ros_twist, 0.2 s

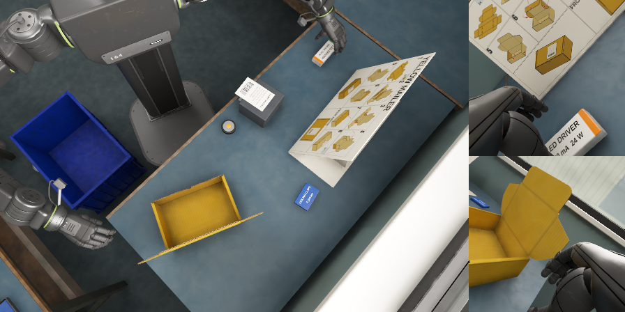R 529 -277 163, 15 29 -95, 81 51 29, 40, tips 12 13 105, 18 66 105, 3 66 106, -10 66 102, -23 67 92. L 222 618 66, -4 9 -100, -90 -43 0, 78, tips 12 6 105, 18 -84 106, 3 -85 105, -10 -85 102, -23 -84 87. Base. Camera 704 27 1045, -24 11 -96, 41 91 1

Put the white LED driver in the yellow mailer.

right_twist: {linear: {x: 0.000, y: 0.000, z: 0.000}, angular: {x: 0.00, y: 0.00, z: 0.00}}
right_gripper: {position: 0.040}
right_thumb: {thumb_x: 0.000, thumb_y: 0.000, thumb_z: 0.000}
right_index: {index_x: 0.000, index_y: 0.000, index_z: 0.000}
right_middle: {middle_x: 0.000, middle_y: 0.000, middle_z: 0.000}
right_ring: {ring_x: 0.000, ring_y: 0.000, ring_z: 0.000}
right_little: {little_x: 0.000, little_y: 0.000, little_z: 0.000}
left_twist: {linear: {x: 0.000, y: 0.000, z: 0.000}, angular: {x: 0.00, y: 0.00, z: 0.00}}
left_gripper: {position: 0.078}
left_thumb: {thumb_x: 0.000, thumb_y: 0.000, thumb_z: 0.000}
left_index: {index_x: 0.000, index_y: 0.000, index_z: 0.000}
left_middle: {middle_x: 0.000, middle_y: 0.000, middle_z: 0.000}
left_ring: {ring_x: 0.000, ring_y: 0.000, ring_z: 0.000}
left_little: {little_x: 0.000, little_y: 0.000, little_z: 0.000}
cmd_vel: {linear: {x: 0.000, y: 0.000}, angular: {z: 0.00}}
